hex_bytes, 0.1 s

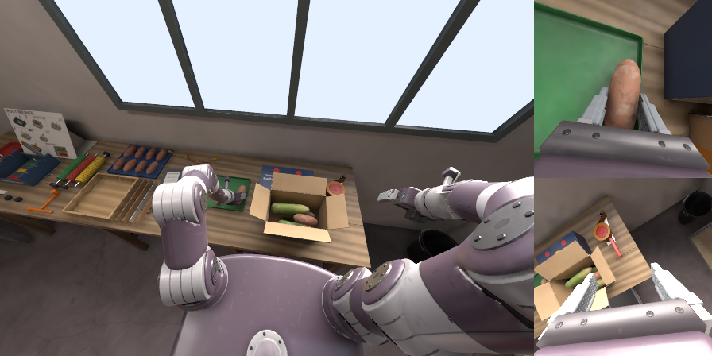R 404 484 263, 14 89 44, 88 9 -47, 94. L -158 872 537, 28 80 52, 96 -20 -22, 52. Base. Head 8 53. Camera 906, 0 80 61, 100 0 0

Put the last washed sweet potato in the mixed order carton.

8067FA80580080080000085A81A78C8008008008EB800800800800800
